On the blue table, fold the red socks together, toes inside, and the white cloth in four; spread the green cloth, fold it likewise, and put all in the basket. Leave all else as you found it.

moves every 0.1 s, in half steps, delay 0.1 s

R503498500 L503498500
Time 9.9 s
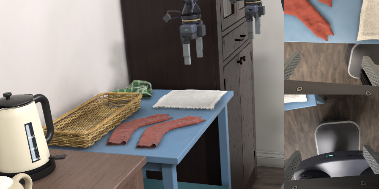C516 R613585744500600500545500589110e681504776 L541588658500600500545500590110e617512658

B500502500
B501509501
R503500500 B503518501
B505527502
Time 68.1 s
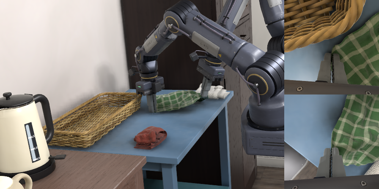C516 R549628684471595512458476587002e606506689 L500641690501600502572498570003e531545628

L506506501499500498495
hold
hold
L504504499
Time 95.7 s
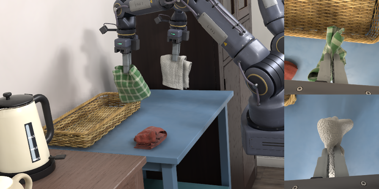C516 R524597719485599506537500593008e607512707 L478595670491600504538499593003e537526611

R386498486505502509500 L430498476502500506500
R388502487505502509500 L430504476502502506500
R388502487504502512500 L431504478502502506500
R389504486503500510500 L431506478502500506500
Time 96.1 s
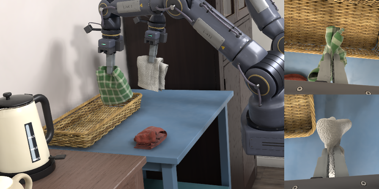C516 R500597716479597510539499592008e589519705 L463594666487599506538499592003e530532611

R392508484503500510500 L433510477502500506500
R403524475506502508500 L440526466505500503500
R420540464507504505500 L449546456507502502500
R445554454508502501500 L462562449510502500500
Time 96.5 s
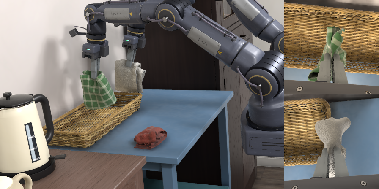C516 R476600711473595513540498592008e568532699 L448598659484598509539498592003e522541609

R464560452508502501500 L474568449510502497500
R472562448509504498500 L480570447510502497500
R473560450509504498500 L482570445510502497500
R473558450509504498500 L482566448510502497500
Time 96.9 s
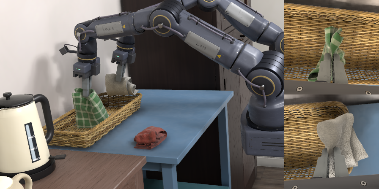C516 R469611702474595518541494591008e561538693 L443610650486598515540492591003e519542602

R474554452507502499500 L482558448511502494500
R475552453506502498500 L481552451509502495500
R477550455508504497500 L481550451510502497500
R480548459508504497500 L486548457509502498500
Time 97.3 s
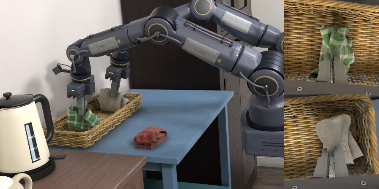C516 R463623693476594523542488590008e553547684 L438623639489597522541484590003e514546593

R485542468506502498500 L490542465508502497500
R490538477 L493538475
R492532483503500500500 L493532482503502498500
R497520490 L498518491503500500500
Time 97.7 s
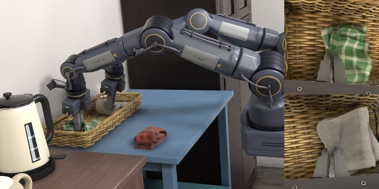C516 R459632685479594527543484589008e548557677 L435633632492596527541479588003e510552588

hold
R503498500
hold
hold
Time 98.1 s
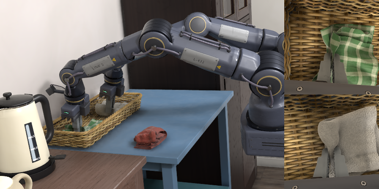C516 R458635684478594528543483589008e547559675 L435635630491596528541478588003e509553587

hold
hold
R504500502 L504496502
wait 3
R502500503483496508518 L503500500482498507516
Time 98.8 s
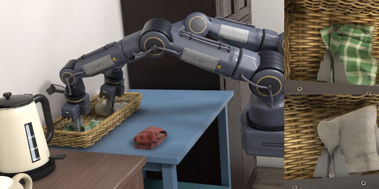C516 R458635684478594528543483589008e547559675 L435635631491596528541478588003e509553587

R504498502470490514530 L503498500467494513525
R504492505473492511500 L504492505472494512500
R503488500 L501486502
R499474493 L499474493
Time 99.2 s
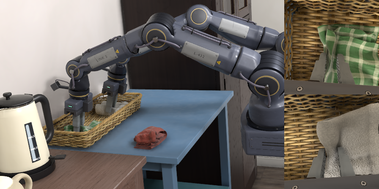C516 R458634684472595513540499592028e549554683 L435635631485598512539495592025e512550594

R501454494 L499454493
R502432496 L502430496
R508420501e513474507 L509420498
R532422505 L530424486500498497500
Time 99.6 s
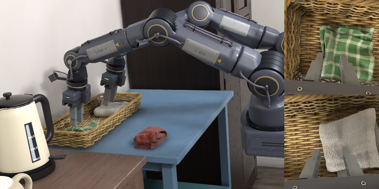C516 R458624683472595513540500592038e551551683 L435625630485598512539495592028e513547593

R563436509 L558444469501496494500
R591458512 L579468455501494492500
R605476513499500498504 L593488449503492490503
R613486520498500494500 L598502447504492489500
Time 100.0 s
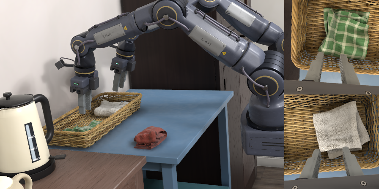C516 R471613685471595513540500592038e560536688 L446615623488598513536492593028e521534587

R610488522495500491512 L598508450503492488508
R609486528494500487500 L596514454501494489500
R608486529492500481509 L594520458501494489508
R610486532490500477500 L596522457501492489500
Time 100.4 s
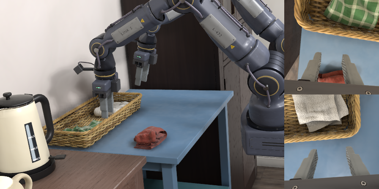C516 R496610691480598509540500592059e579521696 L469618612496599514530487595043e534521575

R606486530490500477507 L594522458503492490505
R602488531491500479500 L591522460503494490500
R595488529491500479504 L585522463501494492503
R576490524493500482500 L569516471501494492500
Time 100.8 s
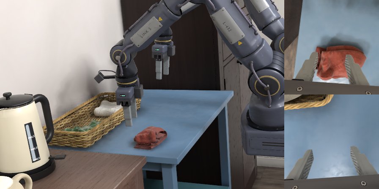C516 R517608697494600503540500592070e591516702 L487623604501599516524484596051e542516569

R555492518494500487500 L551510480
R527496509 L525504490
L509502495499500498500
hold
